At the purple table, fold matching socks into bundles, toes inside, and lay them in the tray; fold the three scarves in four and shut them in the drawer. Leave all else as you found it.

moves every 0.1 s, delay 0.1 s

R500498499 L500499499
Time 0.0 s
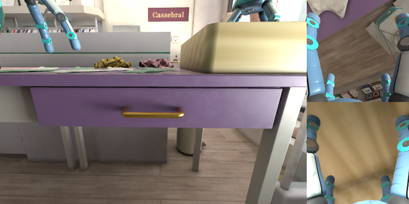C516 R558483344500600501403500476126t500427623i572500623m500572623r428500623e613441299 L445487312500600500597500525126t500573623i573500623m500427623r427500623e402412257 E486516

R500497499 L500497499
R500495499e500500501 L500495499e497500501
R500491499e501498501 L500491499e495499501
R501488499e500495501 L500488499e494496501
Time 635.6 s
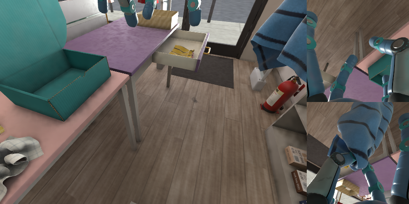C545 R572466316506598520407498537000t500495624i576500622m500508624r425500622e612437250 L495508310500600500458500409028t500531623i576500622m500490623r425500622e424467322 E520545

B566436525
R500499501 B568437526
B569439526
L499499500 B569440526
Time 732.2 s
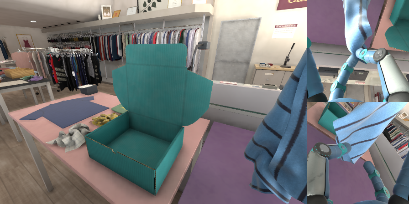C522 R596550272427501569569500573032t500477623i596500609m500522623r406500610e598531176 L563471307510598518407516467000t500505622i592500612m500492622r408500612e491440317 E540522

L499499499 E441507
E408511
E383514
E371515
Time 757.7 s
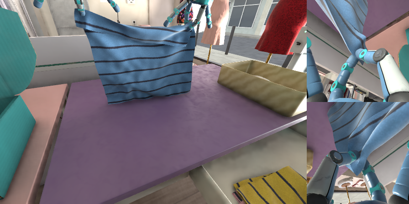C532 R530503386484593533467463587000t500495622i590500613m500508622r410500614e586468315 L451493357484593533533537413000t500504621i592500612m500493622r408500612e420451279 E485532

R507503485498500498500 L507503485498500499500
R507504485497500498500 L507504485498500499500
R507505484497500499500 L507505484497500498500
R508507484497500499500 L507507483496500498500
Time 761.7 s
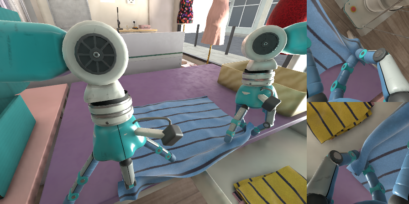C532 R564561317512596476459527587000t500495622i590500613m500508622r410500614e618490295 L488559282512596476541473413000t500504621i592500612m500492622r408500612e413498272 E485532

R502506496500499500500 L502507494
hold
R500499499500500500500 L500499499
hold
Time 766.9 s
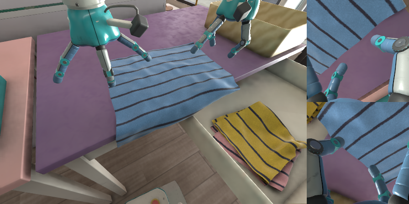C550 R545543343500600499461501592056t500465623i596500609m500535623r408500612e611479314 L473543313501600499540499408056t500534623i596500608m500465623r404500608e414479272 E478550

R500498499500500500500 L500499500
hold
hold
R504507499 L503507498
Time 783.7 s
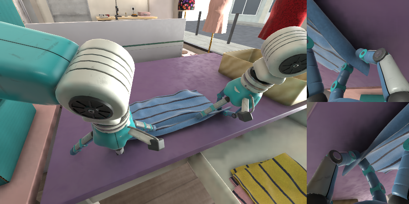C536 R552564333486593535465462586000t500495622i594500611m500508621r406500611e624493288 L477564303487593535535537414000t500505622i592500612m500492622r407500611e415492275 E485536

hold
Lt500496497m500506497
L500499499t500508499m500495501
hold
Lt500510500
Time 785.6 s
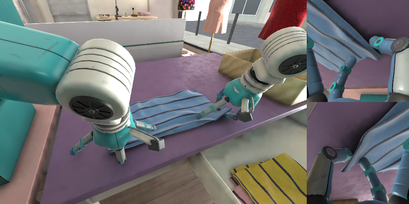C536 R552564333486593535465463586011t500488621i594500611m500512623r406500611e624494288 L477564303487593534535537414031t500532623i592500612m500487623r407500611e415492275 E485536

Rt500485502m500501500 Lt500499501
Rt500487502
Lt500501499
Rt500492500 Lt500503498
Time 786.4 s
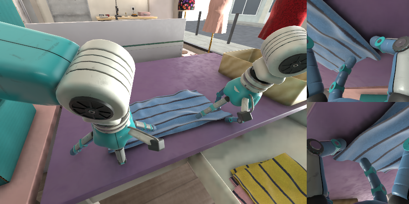C536 R552563333486593535465462586032t500467622i594500611m500513623r406500611e624493288 L477564303487593534535537414033t500533621i592500612m500487623r407500611e415492275 E485536

R501500498t500495503 Lt500498502
R503500495498500499500t500498504 L502498496499500499500t500495504
R505499491496500499500t500501504 L504497492497500499500t500493504
R505497489495500498500t500502503 L505496490495500498500t500494502
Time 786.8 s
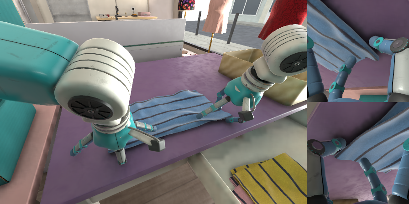C536 R553563332487593533465464587032t500468624i594500611m500513623r406500611e624493288 L477563302487593533535536413030t500530624i592500612m500487623r407500611e415492275 E485536

R505495489495500498500t500503501 L505494490494500498500t500499500
R505492489494500497500t500502498 L504491489493500497500t500503498
R506489489492500497500t500500497 L505489489492500497500t500505498
R505486489492500497500t500498498 L505487490492500497500
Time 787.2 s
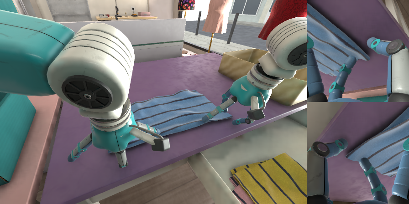C536 R555561327490597524464474589029t500471625i594500611m500513623r406500611e625490288 L479561297491597524536525410028t500529624i592500612m500487623r407500611e414492274 E485536

R504484491492500497500 L505484490492500497500
R503479493492500497500 L503479493493500497500
R502473496493500497500 L502474496493500497500
R501471497493500497500 L501471497493500497500e496484504
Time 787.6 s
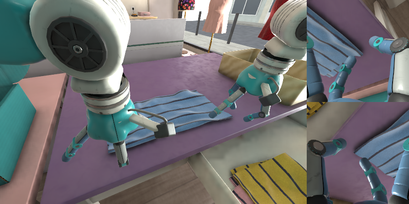C536 R557553324495599513463486592031t500469623i594500611m500513623r406500611e625485290 L481553293495599512537513408031t500532623i592500612m500487623r407500611e413490275 E485536

R501473498494500497500 L501472498494500498500
R501482499496500498500 L501482499496500499500
L500493499
R500498499
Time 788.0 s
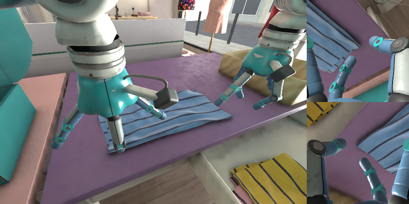C536 R557544323498600505463494593031t500468623i594500611m500513623r406500611e624480292 L482544293498600505537505407031t500532623i592500612m500487623r407500611e412484276 E485536

hold
R499498499500499500500t500506500i503500497m500510500r497500497 L500499500t500494500i503500497m500490500r497500498
R493497501500493500500t500498500m500521500 L496497505500505500500t500503500m500479500
R484495502500486500500t500495500m500521500 L490495512500510500500t500505500m500479500
R480494503500482499500i503500497 L487494515499513500500
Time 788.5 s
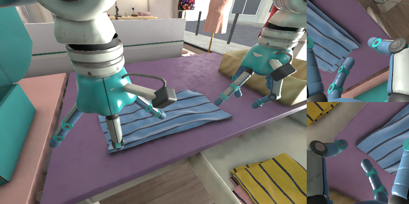C536 R556544323498600505459494591036t500471623i594500610m500520623r406500610e623480294 L481544294498600505534505406036t500529623i592500612m500480623r404500609e411483276 E485536

R479494503500482499500i502500498 L487493515499514500500i505500495m500492500
R480494502500482500500 L488493515500513500500
R480493502500482500500 L487493515500513501500
R480493503500482499500 L487494515499513501500i503500497
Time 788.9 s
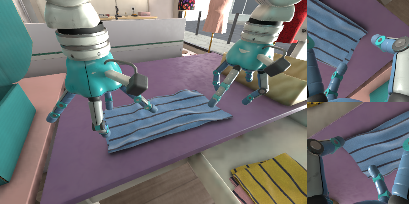C536 R547542324497600504435495576057t500465623i594500611m500535623r406500610e616482299 L475541301500600504515504401057t500535623i593500612m500465623r404500609e407480275 E485536

R480494503500482499500 L487494515499513500500i503500497
R480494502500483500500 L488493514500514500500
R481493502500483500500i502500498e483497511 L488493514500514501500
R480493502500482500500 L488493515499513501500
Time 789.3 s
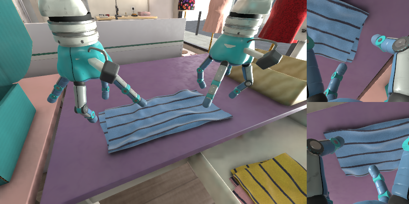C536 R538539326498600503417496556057t500465623i594500611m500535623r406500610e609483305 L470539308500600504494504400058t500535623i593500612m500464623r404500609e404477275 E485536

R480494502500482500500 L487494515499513500500
R480494502500482499500i502500498 L487494515499513500500
R480493502500482499500 L487493515500513500500
R480493502500482500500 L487493514500514500500
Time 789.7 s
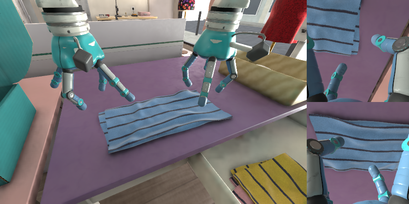C536 R529537327498600502405497531057t500465623i593500612m500535623r406500610e600482309 L464537315500600502474502403058t500535623i593500612m500464623r404500609e403475275 E485536

R480493502500482500500i502500498 L488493514499514501500
R480493503500482500500 L488493515499513501500
R480494503500483500500i502500498 L488493515500513500500
R480494502500483499500i502500498 L487494514500513500500
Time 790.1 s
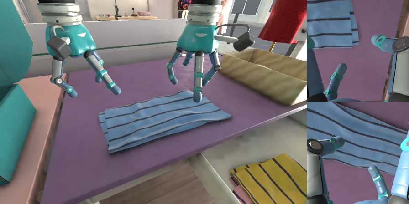C536 R520535329498600501400498504057t500465623i591500613m500535623r406500610e592481313 L458535322500600501454501411058t500535623i593500612m500464623r404500609e402473275 E485536

R480493501500482499500 L488494514500513500500
R480493502500482500500i503500497 L488493514500513500500
R480493503500482500500 L488493514499514501500
R480493502500482500500 L488493515499514501500
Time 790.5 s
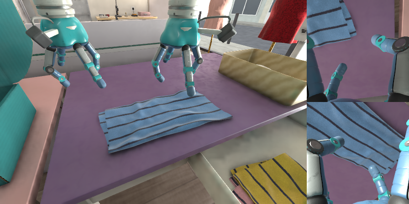C536 R511532330499600500403499476057t500465623i590500614m500535623r406500610e582480316 L452533328501600501438501422058t500535623i593500612m500464623r404500609e402472275 E485536

R480493502500483500500 L488493515500513500500
R480494502500482500500 L487493515500513500500
R480494502500483500500 L488494513499513501500
R488495501500490500500 L493495508500508501500
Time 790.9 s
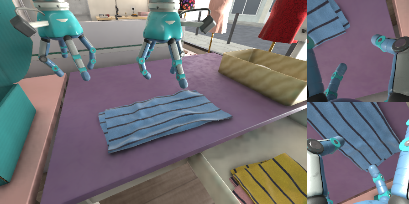C536 R502530331499600500413499451057t500465623i590500614m500535623r406500610e573478317 L447530335501600500423501437058t500535623i593500612m500464623r404500609e405470276 E485536

R497497500501497500500 L498497502
hold
R500499499500500500500 L500499499500500500500
R500499499
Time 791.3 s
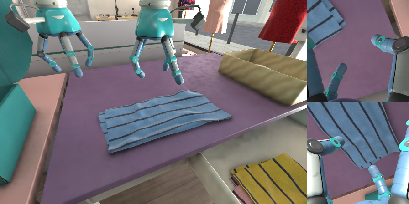C536 R498529332499600500418500443057t500465623i590500614m500535623r406500610e570478317 L445529338500600500418500442058t500535623i593500612m500464623r404500609e406470276 E485536

hold
hold
B499500493
B497500481
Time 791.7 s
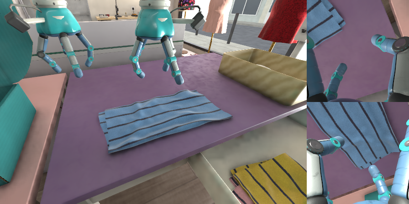C536 R498529332499600500418499443057t500465623i590500614m500535623r406500610e570478317 L445529338500600500418500443058t500535623i593500612m500464623r404500609e406470276 E485536

L501498499 B495500465
R502498498 L502497498 B494499453
L502498499 B492497443
R501499500 B491496435
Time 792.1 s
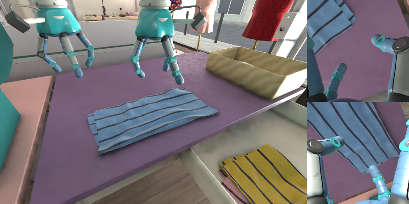C536 R499529332500600500418499443057t500465623i590500614m500535623r406500610e570478318 L445529338500600500418500443058t500535623i593500612m500464623r404500609e406470277 E485536

L501499500 B491494427
B491492424
B491489424
B492487427
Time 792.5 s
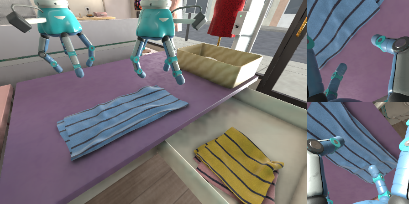C536 R499529332499600500418499443057t500465623i590500614m500535623r406500610e570478318 L445529338500600500418500442058t500535623i593500612m500464623r404500609e406470277 E485536

B494484433
B496482442
B498480457
B501478476
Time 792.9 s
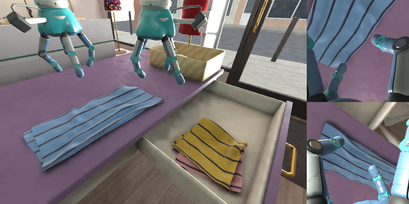C536 R499529332499600500418499443057t500465623i590500614m500535623r406500610e570478318 L445529338500600500418500442058t500535623i593500612m500464623r404500609e406470277 E485536

L499499499
R500499500 L499499499
hold
R499498498
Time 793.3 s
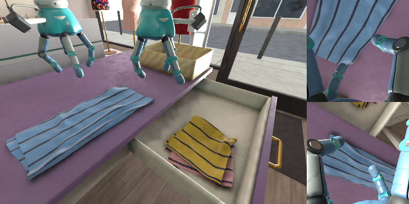C536 R499529332499600499418499443057t500465623i590500614m500535623r406500610e570478317 L445530338500600500418500442058t500535623i593500612m500464623r404500609e406470276 E485536

hold
hold
L500498498
L500498499
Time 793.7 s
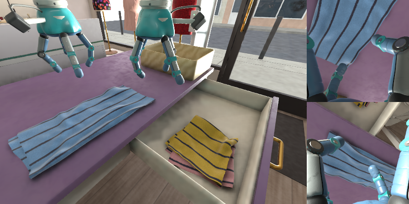C536 R499529332499600500418499443057t500465623i590500614m500535623r406500610e570478317 L445529338500600500418500443058t500535623i593500612m500464623r404500609e406470276 E485536

hold
B500500500
R500503499e500509499 L500502499e500512499
R501510498e500521499 L501510497e501529499
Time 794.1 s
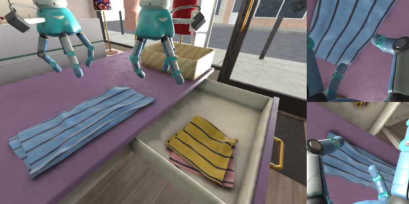C536 R498529332499600499418499443057t500465623i590500614m500535623r406500610e570478317 L445530338500600500418500442058t500535623i593500612m500464623r404500609e406470276 E485536

R500518499e499530499 L500520499e501539499
R500523501e499534499 L500524501e503542499
R501524500e499533499 L500523500e504540499
R501520498e499530499 L501520498e504536499
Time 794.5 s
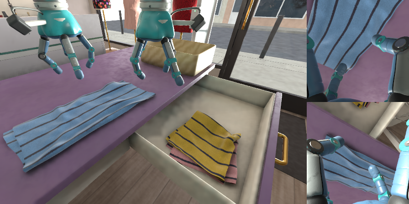C536 R499530332500600499418499443057t500465623i590500614m500535623r406500610e570482317 L445531338500600499418500443058t500535623i593500612m500464623r404500609e407478276 E485536

R500514498e499526500 L501514498e503531500
R500506499e499518501 L500506500e503523500
Re499508500 L500500500e503512500
hold
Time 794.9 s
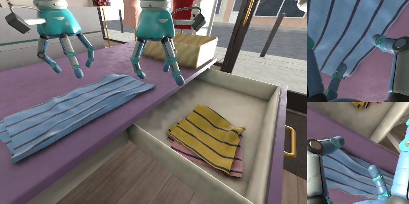C536 R499529331500600499418499443057t500465623i590500614m500535623r406500610e569485316 L445529338500600499418500442058t500535623i593500612m500464623r404500609e408484276 E485536

hold
hold
E501500
E514502
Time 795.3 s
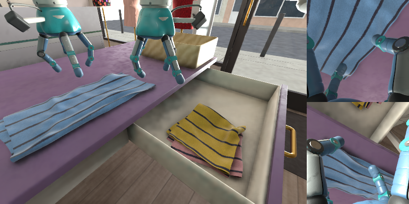C536 R499529331500600500418499443057t500465623i590500614m500535623r406500610e569486316 L445529338500600500418500443058t500535623i593500612m500464623r404500609e408484276 E485536

E537505
E556507
E558508
E540505
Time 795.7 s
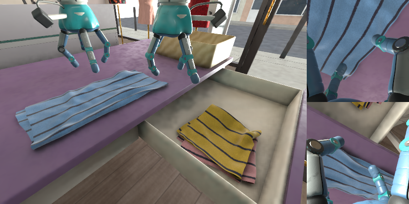C537 R511529331499600500412499453057t500465623i590500614m500535623r406500610e579485307 L459529343500600500412500453058t500535623i593500612m500464623r404500609e415484287 E492537

hold
hold
R500499500
hold
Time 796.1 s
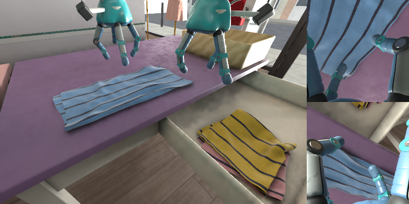C538 R525528328499600500406499466057t500465623i590500614m500535623r406500610e589485296 L475529348500600500406500466058t500535623i593500612m500464623r404500609e423484298 E500538

hold
hold
R487500497 L497501501
R475501495 L495503504
